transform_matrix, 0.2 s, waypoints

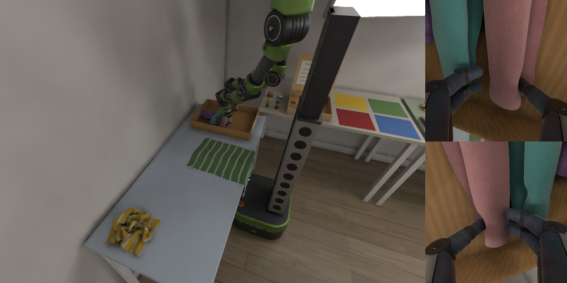R 421 -298 843, 30 0 -95, 95 0 30, 26, tips 0 -21 144, 12 22 146, -12 22 146. L 421 -110 843, 29 0 -96, -96 0 -29, 45, tips 0 35 146, 12 -27 147, -12 -27 146. Base. Camera 35 1084 1760, 27 -70 -66, -93 -36 0
right matrix: 0.003 0.955 0.297 0.421 1.000 -0.003 0.000 -0.298 0.001 0.297 -0.955 0.843; gripper: 0.026; thumb: 0.000 -0.021 0.144; index: 0.012 0.022 0.146; middle: -0.012 0.022 0.146
left matrix: -0.001 -0.957 0.291 0.421 -1.000 0.001 -0.001 -0.110 0.001 -0.291 -0.957 0.843; gripper: 0.045; thumb: 0.000 0.035 0.146; index: 0.012 -0.027 0.147; middle: -0.012 -0.027 0.146
base: 0.000 0.000 0.000

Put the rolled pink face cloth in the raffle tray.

right matrix: 0.002 0.967 0.254 0.414 1.000 -0.002 -0.002 -0.298 -0.001 0.254 -0.967 0.871; gripper: 0.023; thumb: 0.000 -0.020 0.144; index: 0.012 0.021 0.145; middle: -0.012 0.020 0.145
left matrix: -0.001 -0.969 0.249 0.413 -1.000 0.001 -0.002 -0.110 0.002 -0.249 -0.969 0.871; gripper: 0.039; thumb: 0.000 0.029 0.145; index: 0.012 -0.028 0.146; middle: -0.012 -0.028 0.146
